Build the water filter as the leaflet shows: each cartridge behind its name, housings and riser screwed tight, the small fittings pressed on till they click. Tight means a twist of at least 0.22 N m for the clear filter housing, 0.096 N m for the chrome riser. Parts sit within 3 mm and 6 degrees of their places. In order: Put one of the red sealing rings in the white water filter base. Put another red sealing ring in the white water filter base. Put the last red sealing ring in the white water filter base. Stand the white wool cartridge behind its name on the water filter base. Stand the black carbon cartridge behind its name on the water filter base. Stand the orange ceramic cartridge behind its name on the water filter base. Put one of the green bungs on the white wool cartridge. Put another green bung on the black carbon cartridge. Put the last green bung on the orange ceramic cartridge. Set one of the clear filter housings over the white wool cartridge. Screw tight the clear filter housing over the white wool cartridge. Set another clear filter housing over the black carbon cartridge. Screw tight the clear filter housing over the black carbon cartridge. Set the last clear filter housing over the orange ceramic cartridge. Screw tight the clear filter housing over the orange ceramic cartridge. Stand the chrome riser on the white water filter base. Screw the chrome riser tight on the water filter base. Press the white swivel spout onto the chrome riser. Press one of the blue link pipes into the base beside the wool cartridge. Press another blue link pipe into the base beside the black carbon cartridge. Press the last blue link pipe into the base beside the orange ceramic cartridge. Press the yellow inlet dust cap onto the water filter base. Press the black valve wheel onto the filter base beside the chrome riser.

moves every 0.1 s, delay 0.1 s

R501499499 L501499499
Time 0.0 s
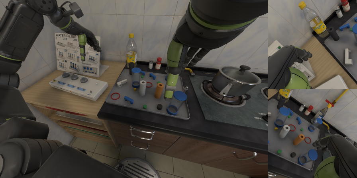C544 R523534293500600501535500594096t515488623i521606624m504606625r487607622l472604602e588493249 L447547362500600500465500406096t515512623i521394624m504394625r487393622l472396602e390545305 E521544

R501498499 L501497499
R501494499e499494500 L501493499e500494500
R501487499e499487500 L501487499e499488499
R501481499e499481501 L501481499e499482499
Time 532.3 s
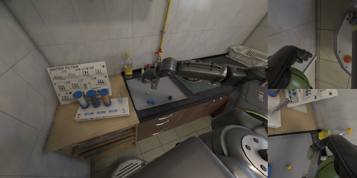C545 R522599361526591532422500563075t516505625i524595627m507595625r489543556l478542551e599551316 L438738205553561441570430489096t515512623i521394624m504394625r487393622l472396602e404620222 E475545

R461499489507510494500e449492536
R471499491506508495500
R479498493505508495500
R480500493505509494500
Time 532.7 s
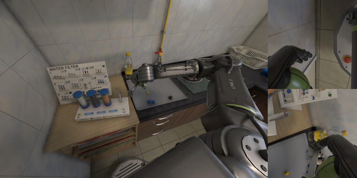C545 R508598358538585536433499574075t516505625i524595627m507595625r489543556l478542551e580548329 L439738204553561441570429489096t515512623i521394624m504394625r487393622l472396602e404620221 E475545

R477500494505510493500t503546490i498481501m499470495
R474500494506511493500
R474499493506511493500
R472500492505511492500e440489505
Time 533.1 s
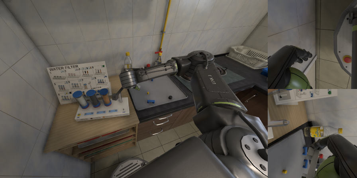C545 R498598356552578535445500583075t516505625i523595627m506595625r489543556l478542551e558548335 L439738204553561441570429489096t515512623i521394624m504394625r487393622l472396602e404620221 E475545

R469500491505511492500e437482500
R466500492506512491500e431482493
R465503492505513490500e429486486
R466504492505513490500e432489480
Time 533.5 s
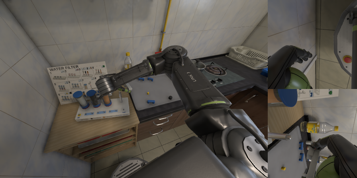C545 R485600352567568529461500592075t516505625i523595627m506595625r489543556l478542551e528542332 L439738204553561441570429489096t515512623i521394624m504394625r487393622l472396602e405620221 E475545

R470505493505513490500e438496476
R477508495504513491500
R484509497503511492500e460513480
R492509498501508493500e472510484
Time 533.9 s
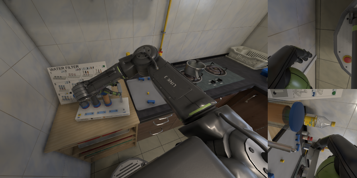C545 R475602350580557519477500597075t516505625i523595627m506595625r489543556l478542551e510542325 L439738205553561441570429489096t515512623i521394624m504394625r487393622l472396602e405620222 E475545

R497507499501506495500e481508488
R500504500e490505494
hold
hold
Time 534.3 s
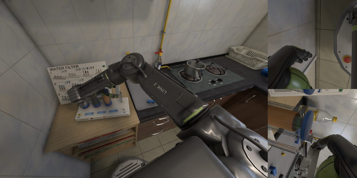C545 R472606349586549511487500599075t516505625i523595627m506595625r489543556l478542551e501546320 L439738205553561441570429489096t515512623i521394624m504394625r487393622l472396602e405620221 E475545

R501499499
hold
Rt501545491i499482502
R502499500
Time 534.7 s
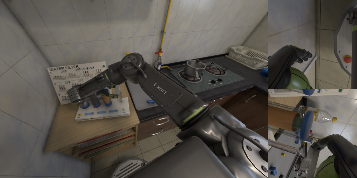C545 R472606349586550512487500599075t516505625i523595627m506595625r489543556l478542551e501546320 L439738205553561441570429489096t515512623i521394624m504394625r487393622l472396602e405620221 E475545

R503499500
hold
hold
hold
R501491500
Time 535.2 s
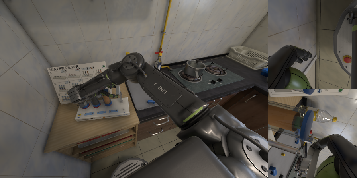C545 R472606349586550512486500599075t516505625i524595627m506595625r489543556l478542551e502546321 L439738204553561441570429489096t515512623i521394624m504394625r487393622l472396602e405620221 E475545

R501483500e499488498
R502481499500501500500e500484497
R502484499e500487497
R501490499
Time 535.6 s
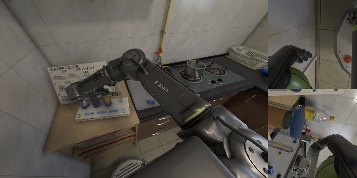C545 R473600349586550511487500599075t516505625i524595627m506595625r489543556l478542551e502540320 L439738205553561441570429489096t515512623i521394624m504394625r487393622l472396602e405620221 E475545

hold
hold
R502499500
hold
hold
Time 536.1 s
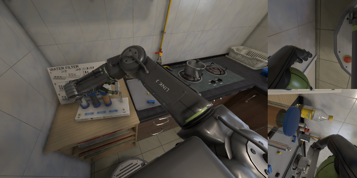C545 R472598349586550511487500599075t516505625i524595627m506595625r489543556l478542551e502540320 L439738205553561441570429489096t515512623i521394624m504394625r487393622l472396602e405620221 E475545

hold
R502499500
Rt500545491
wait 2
R502491499
R502483499e501488498
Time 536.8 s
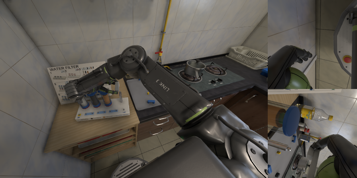C545 R473598349586550511487500599075t515505625i524595627m506595625r489543556l478542551e502539320 L439738204553561441570429489096t515512623i521394624m504394625r487393622l472396602e405620221 E475545

R502480499e501485497
R501483499e500487496
R501490500
hold
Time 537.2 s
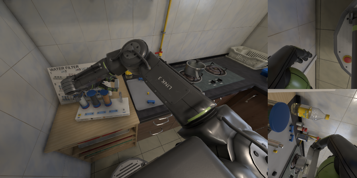C545 R473591349586550511487500599075t515505625i524595627m506595625r489543556l478542551e503534319 L439738204553561441570429489096t515512623i521394624m504394625r487393622l472396602e405620221 E475545

hold
R502491499
R502483499
R502481499e501487496
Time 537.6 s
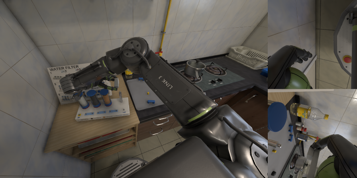C545 R473589349586550511487500599075t515505625i524595627m506595625r489543556l478542551e504532318 L439738204553561441570429489096t515512623i521394624m504394625r487393622l472396602e405620221 E475545

R502484499e500487495
R501489499t503545491
hold
hold
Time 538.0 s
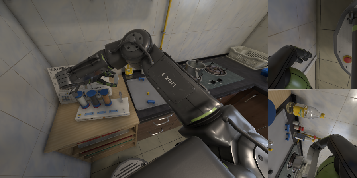C545 R473583349586550511487500599075t515505625i524595627m506595625r489543556l478542551e504528317 L439738205553561441570429489096t515512623i521394624m504394625r487393622l472396602e405620222 E475545

hold
R505509500501500501500
R507520500502500501500
R508529500e501521508
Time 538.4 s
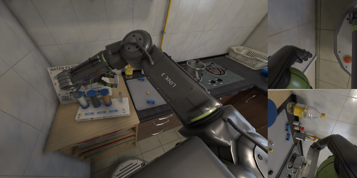C545 R474588350586550512487499599075t515505625i524595627m506595625r489543556l478542551e504530318 L439738205553561441570429489096t515512623i521394624m504394625r487393622l472396602e405620222 E475545

R507532500501500501500e500526509
R505534500e499529508
R502533500e497528505
R501529500e495525502
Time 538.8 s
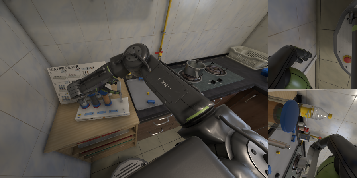C545 R475602350585551512488498599075t515505625i524595627m506595625r489543556l478542551e504542321 L439738204553561441570429489096t515512623i521394624m504394625r487393622l472396602e405620221 E475545

R501522499e497519501
R502512499e499512501
hold
hold
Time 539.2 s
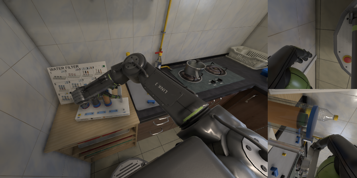C545 R475608350585551512487498599075t515505625i524595627m506595625r489543556l478542551e504547322 L439738204553561441570429489096t515512623i521394624m504394625r487393622l472396602e405620221 E475545

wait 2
R501500499
R500502498
R500504498t504545491i498482502
R501504499
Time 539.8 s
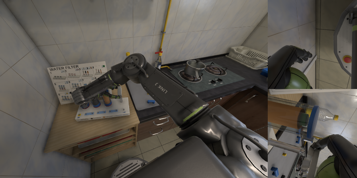C545 R475609349585551512487498599075t515505625i524595627m506595625r489543556l478542551e503548322 L439738205553561441570429489096t515512623i521394624m504394625r487393622l472396602e405620221 E475545

R501504499
R501504499
R501504500
R501504500
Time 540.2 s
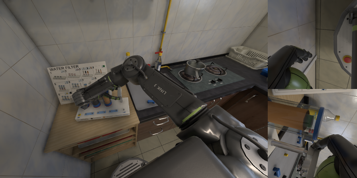C545 R475611349585551512487498599075t517505625i523596627m506595625r489543556l478542551e503549322 L439738204553561441570429489096t515512623i521394624m504394625r487393622l472396602e405620221 E475545

R501504499e501508501
R502504499
R502504499
R501503499t501545491m500469496
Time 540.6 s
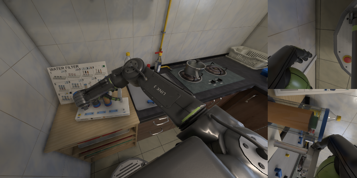C545 R475613349585551512488498599075t517505625i523596627m506595625r489543556l478542551e503551322 L439738204553561441570429489096t515512623i521394624m504394625r487393622l472396602e405620221 E475545

R501502499
R501502499500499500500
hold
hold
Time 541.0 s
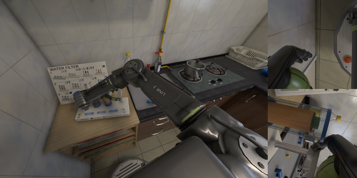C545 R475614350585550513487497599075t516505625i522596627m505595626r489543556l478542551e503552322 L439738205553561441570429489096t515512623i521394624m504394625r487393622l472396602e405620222 E475545

hold
R502504499
R502506499
R502507499
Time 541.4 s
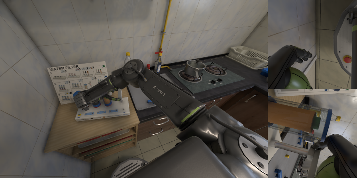C545 R475614350585550513487496599075t515505625i522596627m505595626r489543556l478542551e503553322 L439738205553561441570429489096t515512623i521394624m504394625r487393622l472396602e405620222 E475545

R502507500t502545491i500482502
R502507500
hold
R502507500
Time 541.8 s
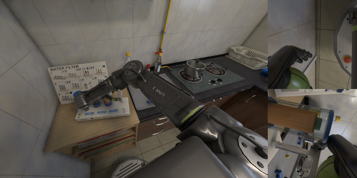C545 R475615350585550514487495599075t513505625i521596627m504595626r489543556l478542551e502553322 L439738205553561441570429489096t515512623i521394624m504394625r487393622l472396602e405620222 E475545

R502508500
hold
Rt506547490i501480502m502473495
hold
R503507500
R501500501500500500500
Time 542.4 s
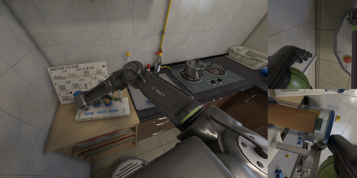C545 R474615350585550514487495599075t512506625i522596627m503595625r489543556l478542551e502554322 L439738205553561441570429489096t515512623i521394624m504394625r487393622l472396602e405620222 E475545

R502500501499500500500
R503501500496500500500
R503500500
R502499500
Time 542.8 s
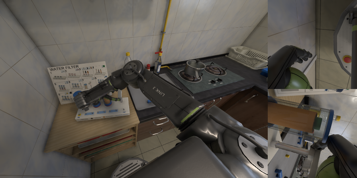C545 R475615350586550513487496599075t514506625i523596627m504595625r489543556l478542551e502553322 L439738205553561441570429489096t515512623i521394624m504394625r487393622l472396602e405620222 E475545

R502498500
R502498500
hold
Rt501546490i498480502
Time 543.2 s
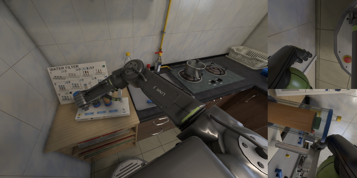C545 R475614350585550512487497599075t515506625i523596627m505595625r489543556l478542551e503553322 L439738205553561441570429489096t515512623i521394624m504394625r487393622l472396602e405620222 E475545

hold
hold
R502497500
hold
hold
R502499499500500500500
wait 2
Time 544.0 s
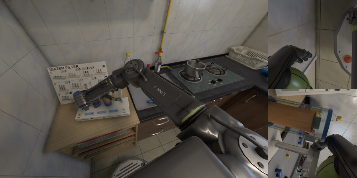C545 R475614349585550513487497599075t516506625i523596627m505595625r489543556l478542551e503552322 L439738204553561441570429489096t515512623i521394624m504394625r487393622l472396602e405620221 E475545

Rt499546490
R502499499500500500500
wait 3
Rt499544491i499480502m501473496
R501498500t499522498i500491501m501487499
R501497500t500499500i500501500m500500501
Rt500498500i499502500m500502500
Rt499496500m499504500
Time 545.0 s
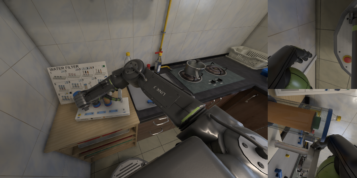C545 R475614349585550513487497599079t516504625i524598627m506597626r489543556l478542551e503552322 L439738204553561441570429489096t515512623i521394624m504394625r487393622l472396602e405620221 E475545

Rt499486499i500503499m500509499r500499502l500499502
Rt499485498i500506498m500507499r500499504l500499503
Rt500492499m501501500r501497505l501498506
Rt500501500i500504499m501497500r500499506l501499503
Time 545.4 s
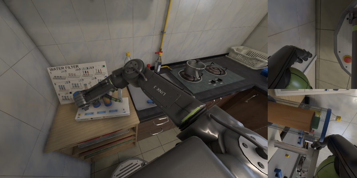C545 R475614350585550513487497599096t515489623i524602625m505605625r490541559l478541553e503552322 L439738205553561441570429489096t515512623i521394624m504394625r487393622l472396602e405620221 E475545

hold
Ri500499501r500501503l500500502
Ri500496501r500500502
Rr500500502
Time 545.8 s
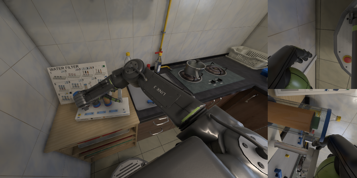C545 R475614350585550513487497599096t515492624i523603625m506602625r490541564l478540557e503552322 L439738205553561441570429489096t515512623i521394624m504394625r487393622l472396602e405620221 E475545

Rl500500502
hold
R501496499l501500501
R502487499e500487499
R502477500500500501500l501499501e502477499
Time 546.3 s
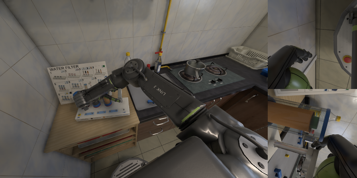C545 R475613349585550513487497599095t515492624i524601626m506602625r490540566l478540559e503552322 L439738204553561441570429489096t515512623i521394624m504394625r487393622l472396602e405620221 E475545

R503467500499501504500e506471501
R506463501499502507500e515471505
R511467502498502510500e522472508
R517476503498503513500e529472509
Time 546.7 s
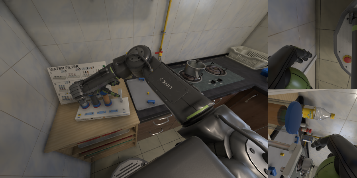C545 R476600350582557511488497599095t515492624i524601626m506601625r490540566l479539560e507540323 L439738205553561441570429489096t515512623i521394624m504394625r487393622l472396602e405620222 E475545

R524487505498503515500e536475511
R530499506498503517500e544485514
R536512506497503517500e552501518
R539520507497504517500
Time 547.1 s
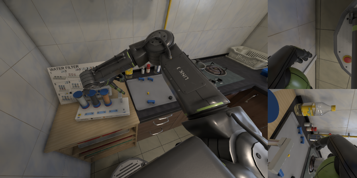C545 R488598352564576506493498600095t515492624i524601626m506601625r490540566l479539560e529531330 L439738205553561441570429489096t515512623i521394624m504394625r487393622l472396602e405620222 E475545

R541526507498504517500
R541529507499503517500
R541531506499503518500
R541531507499503518500
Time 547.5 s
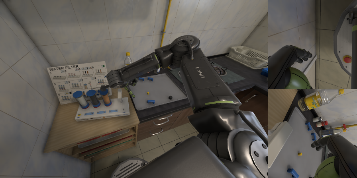C545 R504611355542591502499499600095t515492624i524601626m506601625r490540566l479539560e554538334 L439738204553561441570429489096t515512623i521394624m504394625r487393622l472396602e404620221 E475545

R542532507499503517500
R543532507499503517500e562519486
R542532506500503516500e559520481
R541532505500503515500
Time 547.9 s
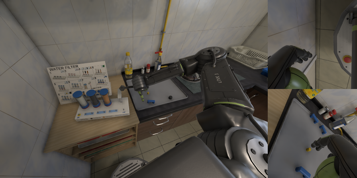C545 R520625358518598499504500600095t515492624i524601626m506601625r490540566l479539560e580546328 L439737204553561441570429489096t515512623i521394624m504394625r487393622l472396602e404620221 E475545

R538531505500503513500
R535528505500502511500e541521475
R527522503500501508500e530518477
R519515502501501505500e519512484
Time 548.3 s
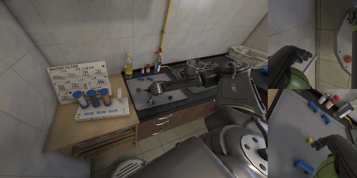C545 R534637360502600499507501600095t515492624i524601626m506601625r490540566l479539560e597555318 L438737205553561441570429489096t515512623i521394624m504394625r487393622l472396602e403620221 E475545

R509506501
hold
R500499499
hold
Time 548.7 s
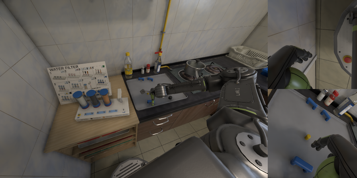C545 R536639361500600500507500600095t515492624i524601626m506601625r490540566l479539560e600557316 L438738205553561441570430489096t515512623i521394624m504394625r487393622l472396602e404620221 E475545

hold
hold
R498499499
R497499499
hold
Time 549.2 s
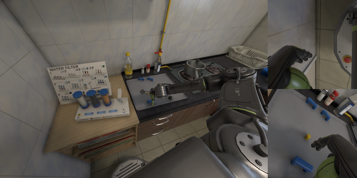C545 R536639361500600500508500600095t515492624i524601626m506601625r490540566l479539560e599557316 L438738205553561441570429489096t515512623i521394624m504394625r487393622l472396602e404620222 E475545

hold
R500498498
hold
Rm500499500
Ri498501499m499488500
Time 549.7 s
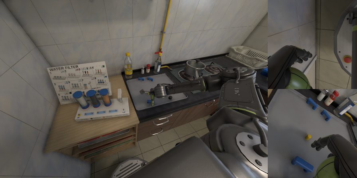C545 R536639361500600500508500600095t515492624i524601626m506601625r490540566l479539560e599557316 L438738205553561441570429489096t515512623i521394624m504394625r487393622l472396602e404620222 E475545

Rt500498500i495503499m498459486
Rt500496499i493504498m499450466
Ri494503499m501462455
Rm501484470
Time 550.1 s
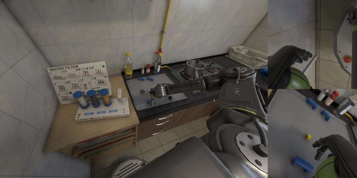C545 R536639361500600500508500600077t515490624i518604624m505560609r490540566l479539560e599557316 L438738205553561441570429489096t515512623i521394624m504394625r487393622l472396602e404620221 E475545

hold
Rm501499494
Rm501500495
Rt500516502i500490502
